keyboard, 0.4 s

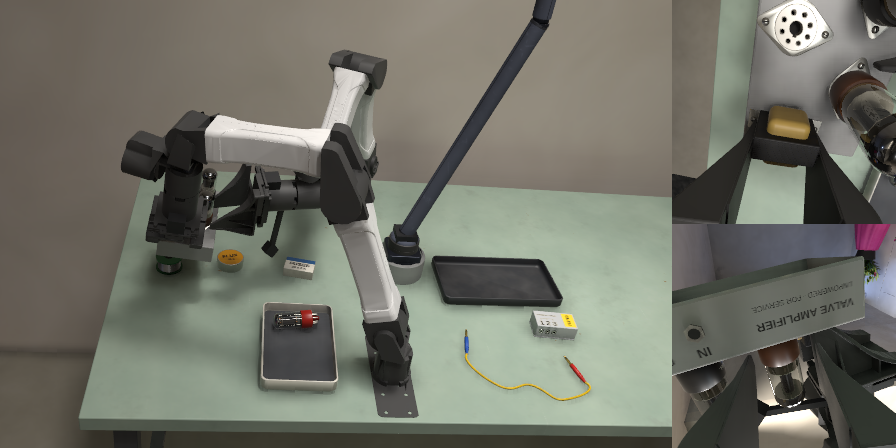R -137 768 1142, -95 -2 -30, 29 22 -93, 50. L -195 772 1099, -12 97 20, 99 11 7, 42. Camera 931, 6 55 83, 99 -11 0

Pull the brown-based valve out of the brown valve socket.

R> a1 s1 x4 L> x10
